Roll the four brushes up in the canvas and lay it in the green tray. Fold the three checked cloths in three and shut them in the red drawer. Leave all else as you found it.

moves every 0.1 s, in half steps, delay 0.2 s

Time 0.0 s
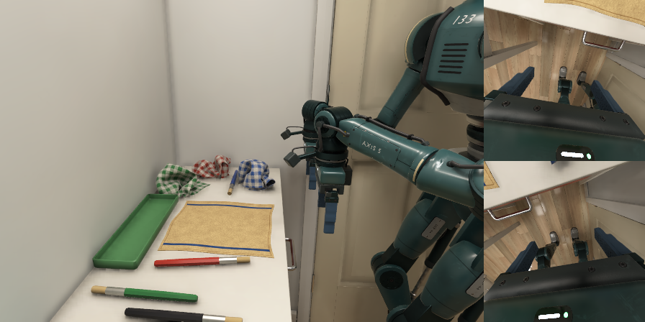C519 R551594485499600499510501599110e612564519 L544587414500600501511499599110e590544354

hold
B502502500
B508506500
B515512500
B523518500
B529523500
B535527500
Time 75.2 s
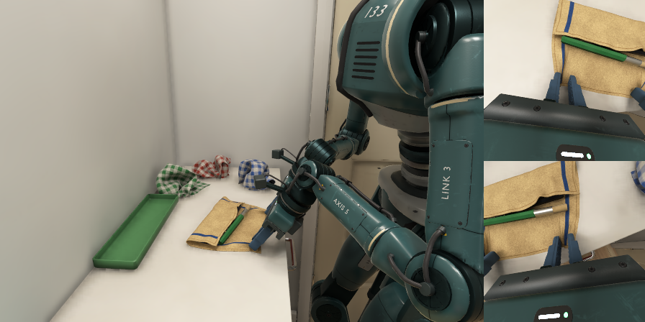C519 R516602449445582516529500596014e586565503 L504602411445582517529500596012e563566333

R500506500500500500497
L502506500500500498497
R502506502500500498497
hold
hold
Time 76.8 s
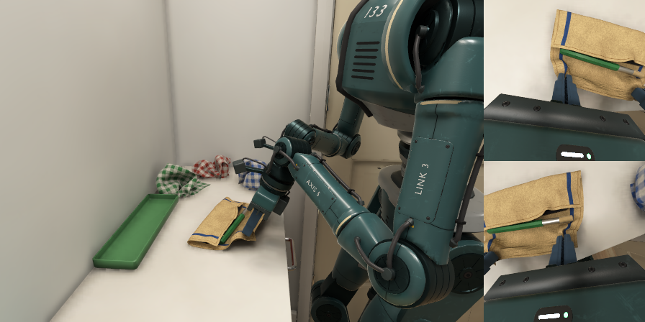C519 R511595450461591512528499596002e578567499 L500595413460591511528500596002e555568341

R479490506494500481500 L481488506494498479500
R479492506494502479500 L479492506494500479500
R477492506494502479500 L477494506496500482500
R477494506494500481500 L477494506496500482500
R477496508494500481500 L477496506494500481500
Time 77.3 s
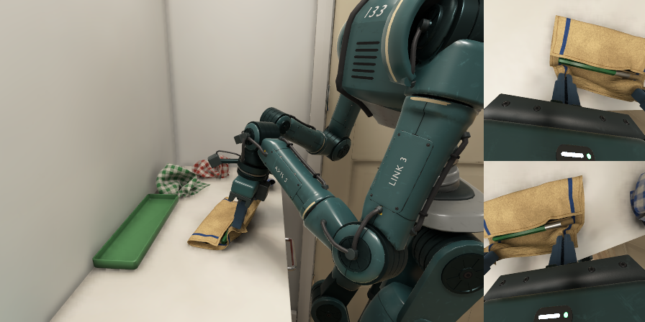C519 R506592452479598507528499596002e569567495 L494592415478597506529500596002e545567351

R477498508496500482500 L477498508494500481500
R475500506496500482500e460490496 L475500508496500484500
R473502507496500484500e455484506 L473500507496498484500
R473502509494500483500e455480512 L473502507494498481500
R473502509494500483500e457478512 L473504507494500481500
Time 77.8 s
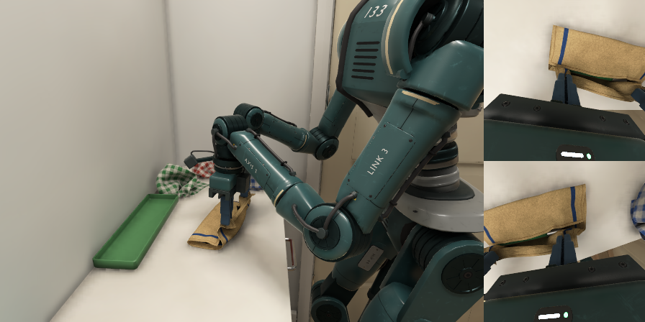C519 R499591453497600502527499596002e558565492 L488591417496600501529500596002e535564360

R473504507496502484500e457480506 L471506507496500484500
R473508507496500484500e460480502 L473506507495500485500
R473508507496500484500e461478504 L473506507495500485500
R473508507495500485500e461474508 L473508507495500485500
R475510508495500485500e463472512 L473510507495500485500
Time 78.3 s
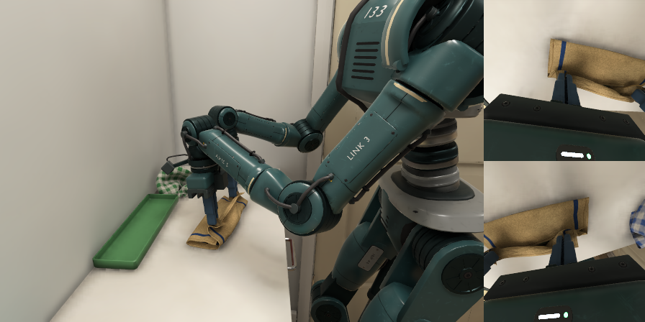C519 R491593456513599497527499596002e546560494 L480592419513599496528500596002e526558368

R477508508495500487500e467472511 L477508506497500488500
R483506506497500492500e473478507 L484506504499500492500
R490504503499500494500e482486504 L488504503499500494500
R494502501 L494502503
hold
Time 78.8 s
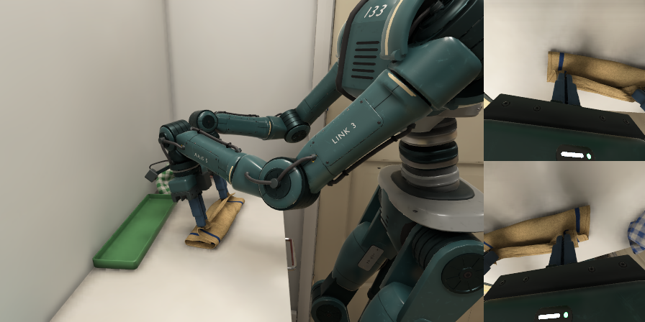C519 R486595457525597494527499596002e537553496 L474595421524597493529500596002e518550375

hold
hold
hold
R498502500500500498500 L498502500
R496504502e489490505 L498502502
R492502503e487484511 L494500503
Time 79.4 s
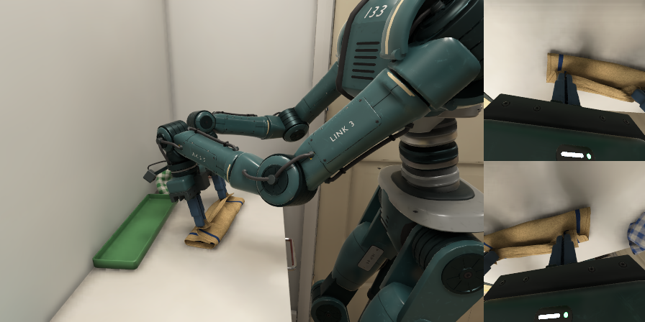C519 R485595457526596493527499596002e536552496 L474595421525597492529500596002e517549376

R487498505e487486509 L487498505
R487498505e487486507 L485498505
R485498507e487486507 L485498505
R485498505e487486505 L484498504500500500500
R484496504500500502500e488486503 L484500502
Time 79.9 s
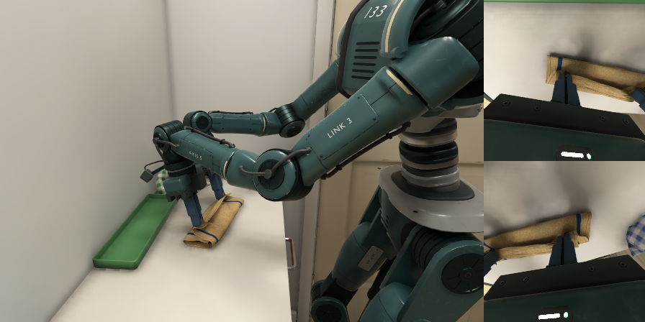C519 R482595458527596494527499596002e533549498 L472595422525596492529500596002e516547377

R485498505e490490501 L486498503
R488498503 L488498503
R492500501 L490500503
R494500501 L492500503
R496500502
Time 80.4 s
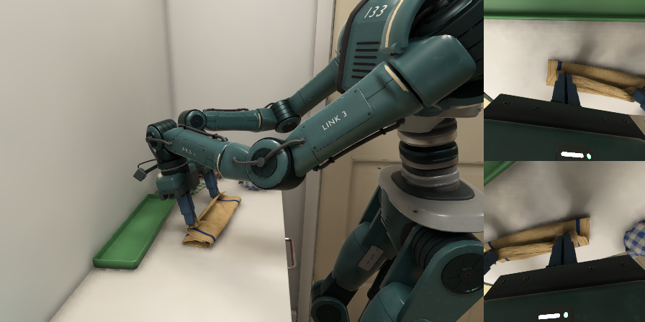C519 R479595459526596493527499596002e530546499 L468594423525596492529500596002e513543380

L500500500
hold
hold
R502496500500500502500 L504498500
R504490498e503494514 L508494499500500502500
